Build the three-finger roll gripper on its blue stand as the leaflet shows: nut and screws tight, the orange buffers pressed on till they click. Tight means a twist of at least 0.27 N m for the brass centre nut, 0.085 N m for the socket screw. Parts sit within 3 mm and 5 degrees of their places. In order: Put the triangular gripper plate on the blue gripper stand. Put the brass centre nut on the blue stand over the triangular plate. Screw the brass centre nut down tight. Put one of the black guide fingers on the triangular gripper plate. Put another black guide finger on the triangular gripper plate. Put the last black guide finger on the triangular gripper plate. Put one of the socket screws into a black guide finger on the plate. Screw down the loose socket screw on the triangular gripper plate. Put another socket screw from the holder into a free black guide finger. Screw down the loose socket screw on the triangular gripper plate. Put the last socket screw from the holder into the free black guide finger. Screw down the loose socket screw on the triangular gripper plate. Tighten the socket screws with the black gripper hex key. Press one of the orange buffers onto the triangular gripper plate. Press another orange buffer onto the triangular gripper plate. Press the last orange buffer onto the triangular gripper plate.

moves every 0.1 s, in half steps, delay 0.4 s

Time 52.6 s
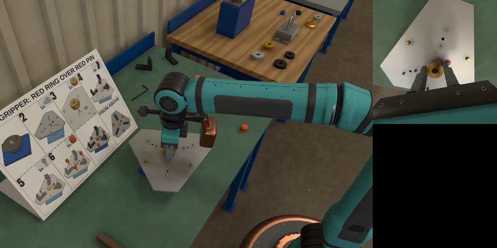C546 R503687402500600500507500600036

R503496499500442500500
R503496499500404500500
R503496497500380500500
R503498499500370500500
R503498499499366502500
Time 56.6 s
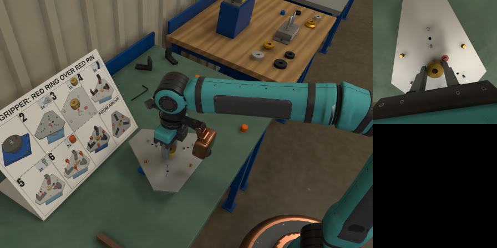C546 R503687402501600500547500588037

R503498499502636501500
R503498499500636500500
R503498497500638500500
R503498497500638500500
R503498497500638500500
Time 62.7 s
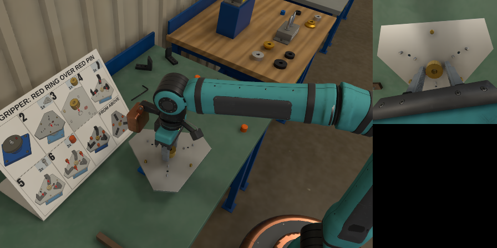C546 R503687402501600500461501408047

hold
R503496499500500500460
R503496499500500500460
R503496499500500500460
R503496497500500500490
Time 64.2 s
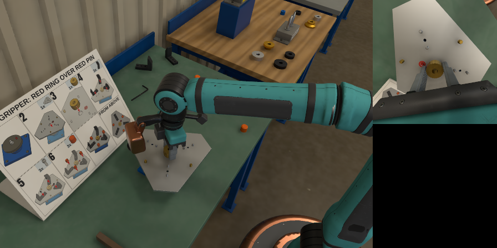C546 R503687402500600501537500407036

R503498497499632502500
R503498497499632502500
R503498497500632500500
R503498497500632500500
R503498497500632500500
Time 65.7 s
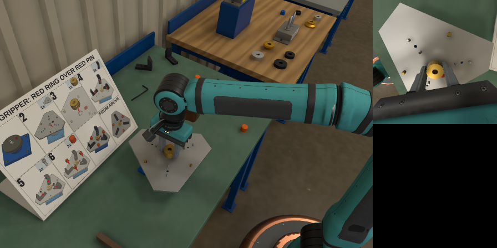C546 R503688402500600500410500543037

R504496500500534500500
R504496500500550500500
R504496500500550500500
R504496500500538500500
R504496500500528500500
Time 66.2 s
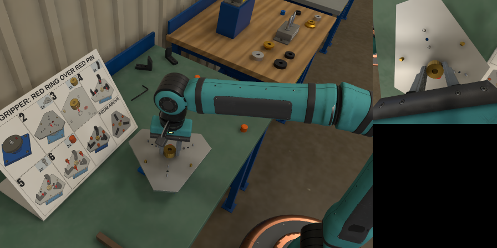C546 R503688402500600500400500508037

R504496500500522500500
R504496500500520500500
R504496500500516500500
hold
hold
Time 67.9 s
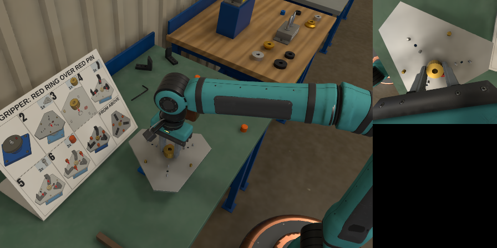C546 R503687402500600500412500548036

hold
R503498499500500500500
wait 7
R503498499500500500514
hold
hold
hold
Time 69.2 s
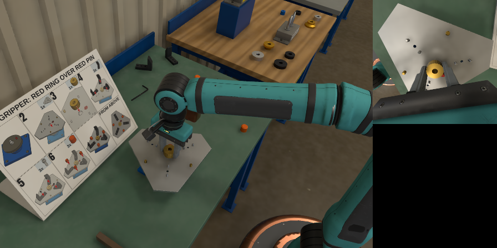C546 R503687402500600500414500552036

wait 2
R504470502500504500500
R508444506499502502492
R526426532500488511500
R547426563500470520500
R569434596503454529500
R579446611510446534500
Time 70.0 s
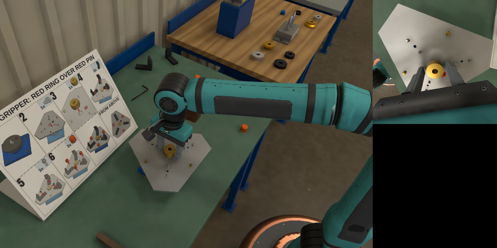C546 R503687402500600500415500552050

R585458618519440538500
R588466621527438539500
R591474625536438539500
R590480626543440537500
R588488627552444532500
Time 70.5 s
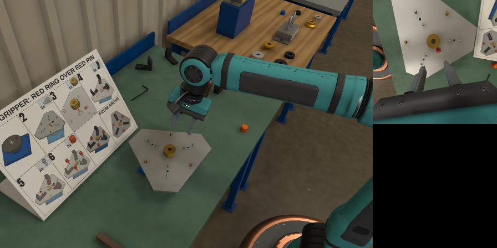C546 R513672416485599499406486531042

R586496627558448528500
R585504624562452523500
R582512621564456518500
R579518617566462512500
R574526613566466508500
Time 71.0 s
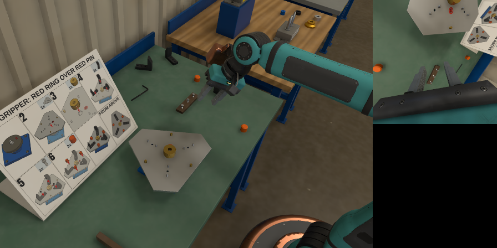C546 R531667443456589509411458480042

R569536609566472503500
R565548605563476500500
R554556598557482498500
R537562583545486497500
R517562563531492498500
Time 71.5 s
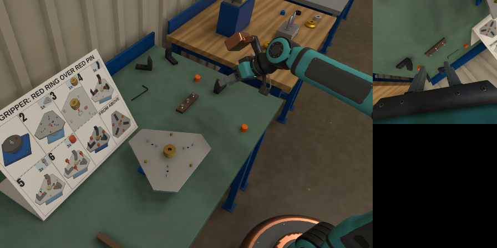C546 R549670470438573529432468434042

R496556542
R485542526
R486524512
hold
hold
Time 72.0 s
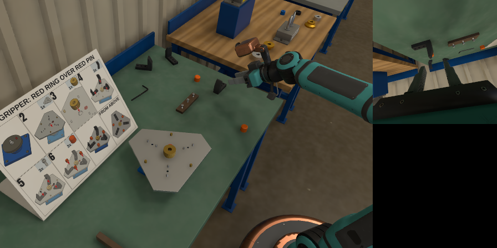C546 R559681490433559545443497418042

R501498498
hold
hold
hold
hold
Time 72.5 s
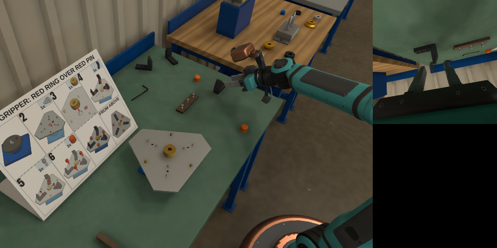C546 R556687493433558547443499418042

R499498497
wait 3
R492504503500498500500
R483512510
R475518513503496499500
R474520515
R476522512
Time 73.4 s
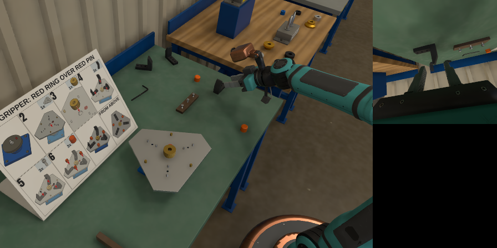C546 R556687493433558547443499418042

R478524512500498500500
R480528511
R482528512
R483524510
R485522511
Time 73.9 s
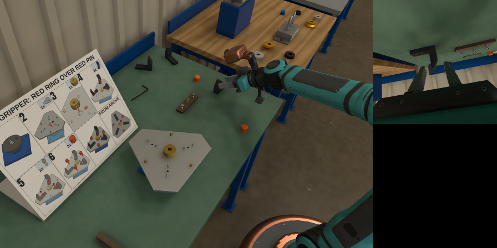C546 R551692496432557546444501417042

R486518507
R489514506
hold
hold
hold
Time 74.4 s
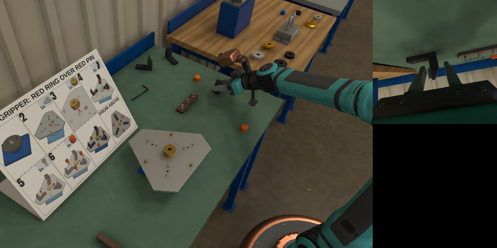C546 R547698499432558545445500417042

R501498498500500500460
R501498498500500500460
R501498498500500500460
R501498498500500500478
R501496498
R501486498
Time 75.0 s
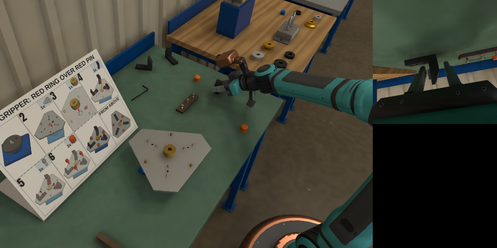C546 R546699500432558545445500417042

R501472498
R501456498
R501446498
R501456498
hold
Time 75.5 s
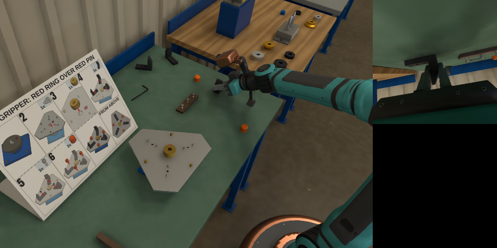C546 R546699500432558545445500417017

hold
hold
R490488472501498503500
R479478441501494503500
R463462400502488501500
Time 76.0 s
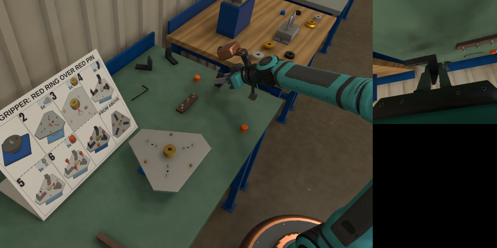C546 R546691500432558545445500417017

R454452375500484500500
R447444357500482500500
R444440349500480500500
R442442344500480500500
R442442344498478499500
R442446342497478501500
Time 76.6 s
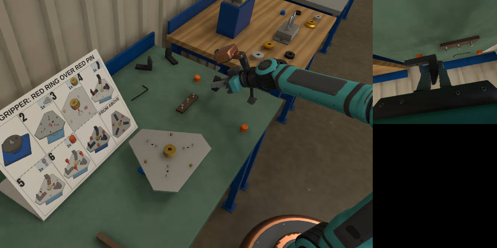C546 R540686486429557542449501414017

R442448342497478501500
R441452339499478502500
R441456339499478502500
R439462338499476502500
R440468337500476500500
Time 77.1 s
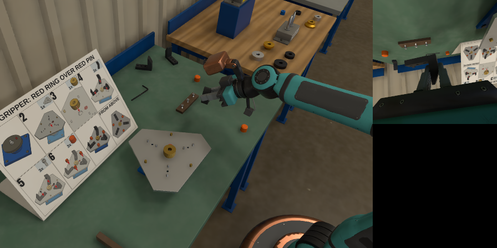C546 R527674453425558531462501407017

R439480334500476500500
R439490334497478501500
R440508337497478501500
R443524344497478501500
R451542367499482502500
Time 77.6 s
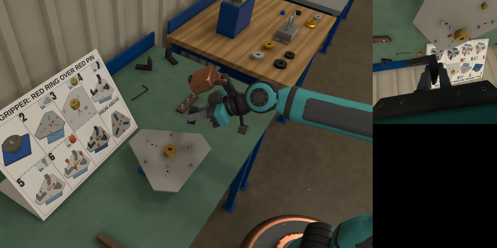C546 R514665418420557519477501403017

R463552396500486500500
R479558437
R489554469
R498538490
hold
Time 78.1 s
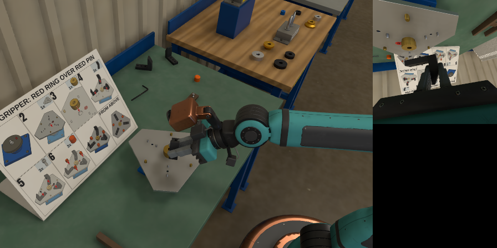C546 R502668385418557507492501400017

hold
hold
R503500499
R504502500497500501500
R504504500
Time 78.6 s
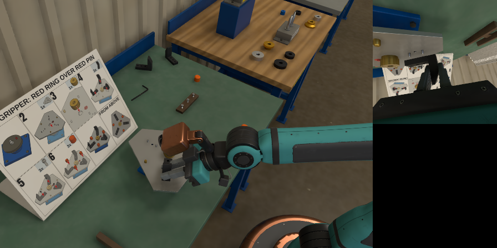C546 R499678377418557504496501400017

R504506500
R503508499
R503510499
R503510499
R503510499
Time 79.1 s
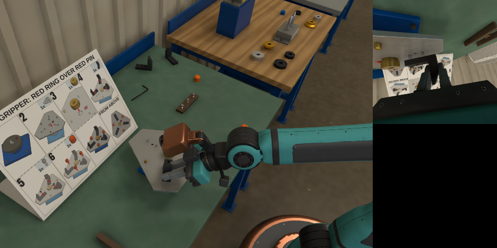C546 R499679377418557504496500400017

R503510499
R503508499
R503508499
hold
hold
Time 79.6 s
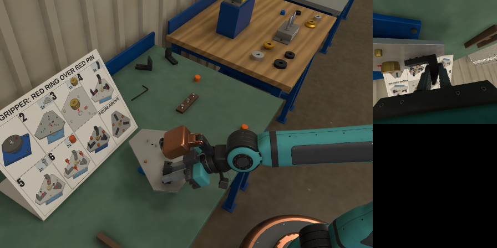C546 R499681377418557503496500400017

R501498498500500500500
hold
hold
hold
R503498499500500500517
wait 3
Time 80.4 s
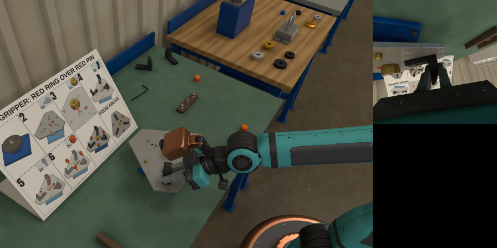C546 R499682377418557504496500400017

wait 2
R518478499
R536456502500502500500
R552428526500508500500
R557412556500516500508
R549408596501526498500
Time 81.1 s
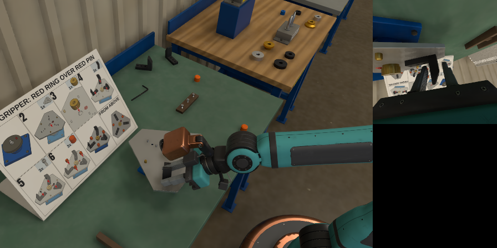C546 R499682377418557503496500400034

R542414623499534497500
R528428646499542497500
R519440657499548497500
R507456665502554496500
R499468669502556496500
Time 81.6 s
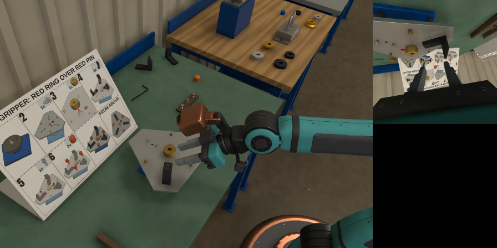C546 R509667388419557512486500401042

R490480671502558496500
R483488671501560498500
R478498668501560498500
R472508666499560497500
R467516664499558497500
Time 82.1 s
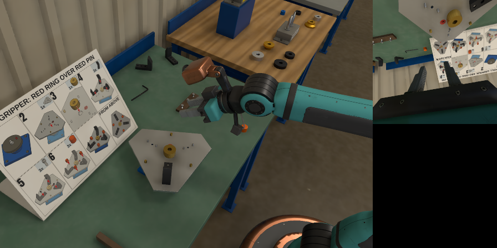C546 R512656422429559539451499413042

R462522660499558497500
R457530655501556498500
R454534652501556498500
R448542647501554498500
R443546643501552498500
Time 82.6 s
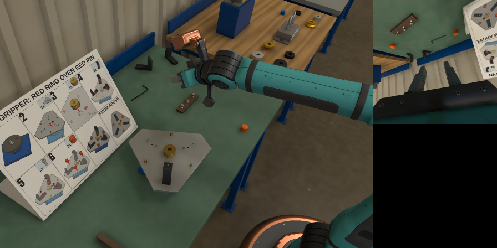C546 R507656455451562561422499438042

R437552636501550498500
R433558630498548499500
R428564622498544499500
R426568615500540500500
R436566597501532498500
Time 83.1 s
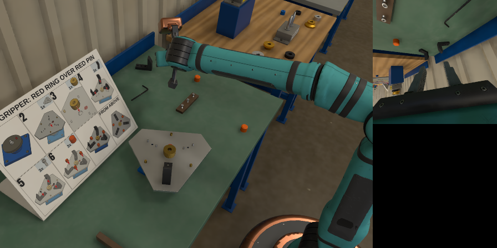C546 R495665491483563575403500478042

R451560577500522500500
R475552555500512500500
R492544540
R501530524
hold
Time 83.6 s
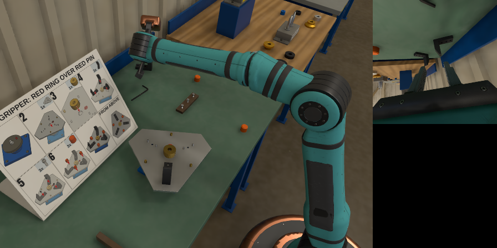C546 R481678514505565576400500506042

hold
hold
hold
hold
R504496500
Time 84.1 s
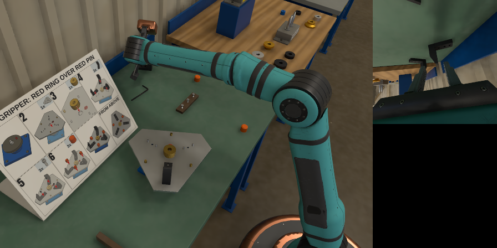C546 R477688523509565576401500511042

R506496500
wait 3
R503508508502496501500
R505518515502492501500
R506528522502492501500
R505528524
R503528523
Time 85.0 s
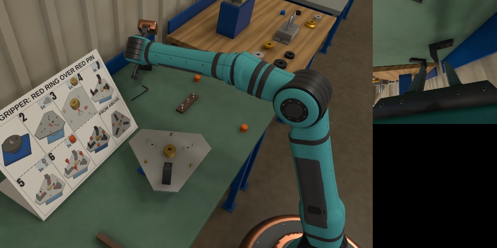C546 R478688523509565576401500511042

R503528523
R504528521
R504526521
R504522517
R503516514
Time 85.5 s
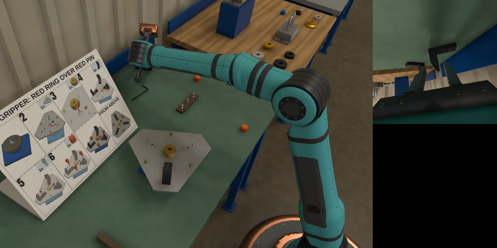C546 R478693527506564577400500507042

R503508508
hold
hold
R503496499500498500460
R503496499500498500460
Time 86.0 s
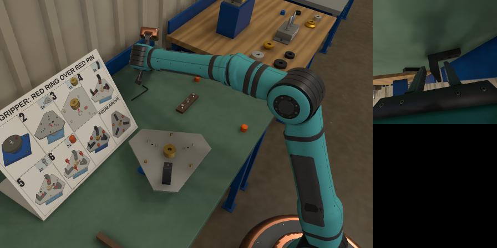C546 R478700532506564577400500507042

R503496499500500500461
hold
hold
R502484501
R503472499
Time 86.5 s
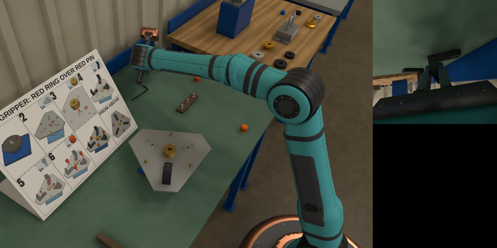C546 R479700532505564577400500506018

R503454499
R503446499
R503456499
R503474499
hold
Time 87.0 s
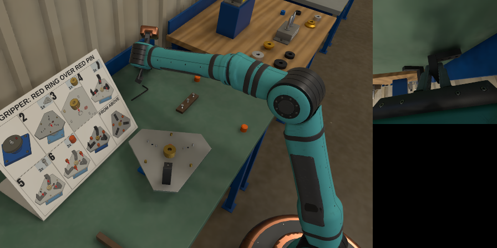C546 R479697532506564577400500507017

hold
hold
R513488475500496500500
R524476447500492500500
R540460408499488502500
R551450383499486502500
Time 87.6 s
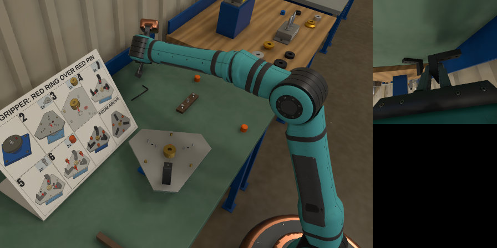C546 R479691532506564577400500507017

R556444365499482502500
R556442359500480500500
R559442358498480499500
R560444356498480499500
R561446354498480499500
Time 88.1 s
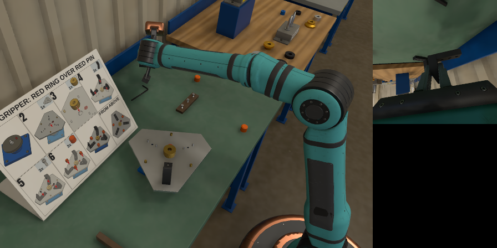C546 R485685516499564577400500500017

R561448352497480501500
R562452350497480501500
R562456350498480499500
R563464349498478499500
R561470348498478499500
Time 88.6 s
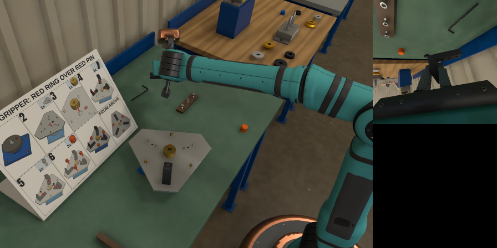C546 R498673485488563576401500484017

R564480347498478499500
R562492346498478499500
R560510350497480501500
R557528357497480501500
R550544380498484499500
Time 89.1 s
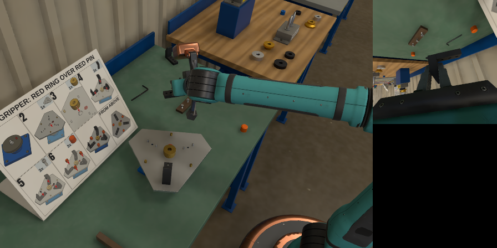C546 R511665452476564573405500469017

R538554408498488499500
R520558446
R509554473
R501538492
hold
